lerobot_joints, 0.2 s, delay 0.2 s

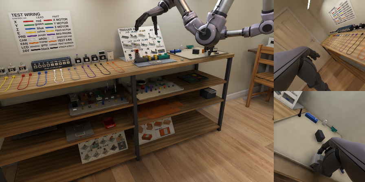R joints -16 19 98 -7 -53 46, 386 -427 882, 0 1 -100, 84 -54 0, 13, tips 14 27 124, 22 65 125, 5 44 64, -12 42 57, -27 39 52. L joints 10 16 130 155 106 -143, 472 334 1141, 12 23 -97, -62 -74 -25, 96, tips 15 12 123, 26 -105 124, 5 -106 125, -16 -106 122, -40 -102 103. Torso joints 701. Base. Camera -192 1190 1236, 61 -69 -39, -76 -65 -5
{"right_j1.pos": -15.6, "right_j2.pos": 18.6, "right_j3.pos": 98.2, "right_j4.pos": -7.4, "right_j5.pos": -53.3, "right_j6.pos": 45.5, "right_grip.pos": 14, "right_thumb_x.pos": 14.1, "right_thumb_y.pos": 26.5, "right_thumb_z.pos": 123.9, "right_index_x.pos": 22.1, "right_index_y.pos": 65.2, "right_index_z.pos": 125.3, "right_middle_x.pos": 5.0, "right_middle_y.pos": 44.1, "right_middle_z.pos": 63.7, "right_ring_x.pos": -11.7, "right_ring_y.pos": 41.7, "right_ring_z.pos": 56.6, "right_little_x.pos": -27.4, "right_little_y.pos": 38.7, "right_little_z.pos": 51.9, "left_j1.pos": 10.2, "left_j2.pos": 16.4, "left_j3.pos": 130.2, "left_j4.pos": 155.0, "left_j5.pos": 106.1, "left_j6.pos": -143.5, "left_grip.pos": 100, "left_thumb_x.pos": 15.0, "left_thumb_y.pos": 12.0, "left_thumb_z.pos": 123.1, "left_index_x.pos": 25.9, "left_index_y.pos": -105.4, "left_index_z.pos": 124.4, "left_middle_x.pos": 5.0, "left_middle_y.pos": -106.2, "left_middle_z.pos": 125.3, "left_ring_x.pos": -16.1, "left_ring_y.pos": -106.3, "left_ring_z.pos": 121.7, "left_little_x.pos": -39.7, "left_little_y.pos": -102.0, "left_little_z.pos": 103.2, "t1.pos": 701.2, "forward.pos": 0.0, "left.pos": 0.0, "turn_left.pos": 0.0}

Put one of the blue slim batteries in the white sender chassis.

{"right_j1.pos": -15.7, "right_j2.pos": 18.6, "right_j3.pos": 98.2, "right_j4.pos": -7.3, "right_j5.pos": -53.4, "right_j6.pos": 45.6, "right_grip.pos": 12, "right_thumb_x.pos": 13.5, "right_thumb_y.pos": 26.5, "right_thumb_z.pos": 124.0, "right_index_x.pos": 22.1, "right_index_y.pos": 65.3, "right_index_z.pos": 125.3, "right_middle_x.pos": 5.0, "right_middle_y.pos": 44.1, "right_middle_z.pos": 64.1, "right_ring_x.pos": -11.5, "right_ring_y.pos": 41.7, "right_ring_z.pos": 56.6, "right_little_x.pos": -27.2, "right_little_y.pos": 38.7, "right_little_z.pos": 51.9, "left_j1.pos": 10.2, "left_j2.pos": 16.4, "left_j3.pos": 130.2, "left_j4.pos": 155.0, "left_j5.pos": 106.0, "left_j6.pos": -143.5, "left_grip.pos": 100, "left_thumb_x.pos": 15.0, "left_thumb_y.pos": 11.9, "left_thumb_z.pos": 123.1, "left_index_x.pos": 25.9, "left_index_y.pos": -105.4, "left_index_z.pos": 124.4, "left_middle_x.pos": 5.0, "left_middle_y.pos": -106.2, "left_middle_z.pos": 125.3, "left_ring_x.pos": -16.1, "left_ring_y.pos": -106.3, "left_ring_z.pos": 121.7, "left_little_x.pos": -39.7, "left_little_y.pos": -102.0, "left_little_z.pos": 103.2, "t1.pos": 701.2, "forward.pos": 0.0, "left.pos": 0.0, "turn_left.pos": 0.0}
